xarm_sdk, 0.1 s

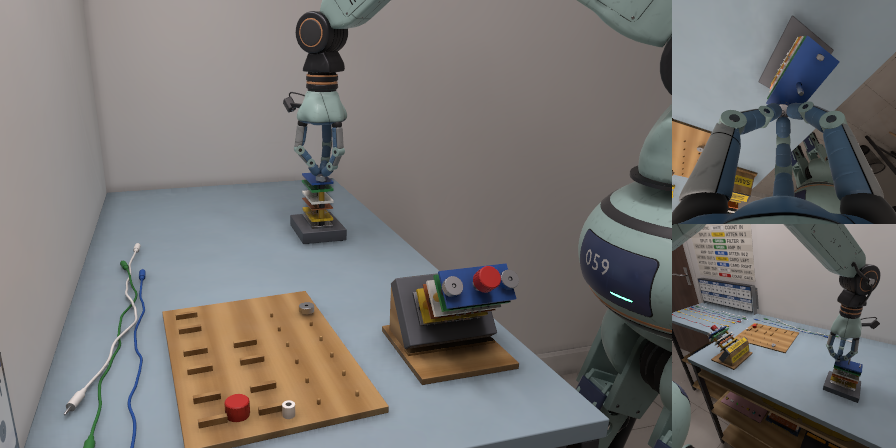R 424 -432 147, 0 0 -100, -100 -3 0, 7, tips 0 -12 146, 10 6 146, -10 5 146. Base. Camera 708 654 405, -26 -91 -32, -96 28 0
arm.set_servo_cartesian([424.0, -431.7, 146.5, -179.7, -0.2, -88.1])
arm.set_gripper_position(43)
arm.move_thumb(0.0, -11.9, 146.3)
arm.move_index(10.3, 6.3, 146.5)
arm.move_middle(-9.8, 4.6, 146.1)
base.move(0.0, 0.0, 0.0)

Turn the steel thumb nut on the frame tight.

arm.set_servo_cartesian([424.4, -430.2, 142.0, -179.7, -0.2, -114.6])
arm.set_gripper_position(89)
arm.move_thumb(0.0, -11.8, 146.8)
arm.move_index(10.1, 6.0, 147.0)
arm.move_middle(-21.6, 6.1, 150.8)
base.move(0.1, 0.0, 0.0)
